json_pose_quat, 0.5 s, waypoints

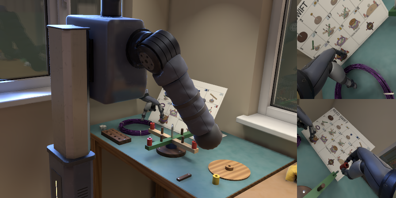R 542 30 155, 32 17 -93, 82 44 36, 8, tips 15 30 124, 16 61 125, 7 45 63, -10 42 56, -22 42 51. L 520 298 63, 0 0 -100, -97 23 0, 96, tips 15 12 123, 24 -106 124, 6 -106 126, -10 -40 66, -21 -39 59. Base. Camera -588 -953 658, 63 73 -28, 76 -64 4
{"right": {"position": [0.542, 0.030, 0.155], "rotation": [0.095, 0.506, 0.842, 0.160], "gripper": 0.008, "thumb": [0.015, 0.030, 0.124], "index": [0.016, 0.061, 0.125], "middle": [0.007, 0.045, 0.063], "ring": [-0.010, 0.042, 0.056], "little": [-0.022, 0.042, 0.051]}, "left": {"position": [0.520, 0.298, 0.063], "rotation": [0.000, 0.620, -0.785, -0.001], "gripper": 0.096, "thumb": [0.015, 0.012, 0.123], "index": [0.024, -0.106, 0.124], "middle": [0.006, -0.106, 0.126], "ring": [-0.010, -0.040, 0.066], "little": [-0.021, -0.039, 0.059]}, "base": [0.000, 0.000, 0.000]}

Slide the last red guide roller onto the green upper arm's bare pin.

{"right": {"position": [0.543, 0.031, 0.147], "rotation": [0.070, 0.508, 0.850, 0.117], "gripper": 0.000, "thumb": [0.016, 0.041, 0.120], "index": [0.017, 0.052, 0.122], "middle": [0.007, 0.045, 0.062], "ring": [-0.010, 0.043, 0.056], "little": [-0.021, 0.042, 0.051]}, "left": {"position": [0.526, 0.305, 0.059], "gripper": 0.069, "thumb": [0.015, -0.008, 0.124], "index": [0.024, -0.087, 0.126], "middle": [0.006, -0.090, 0.125]}}
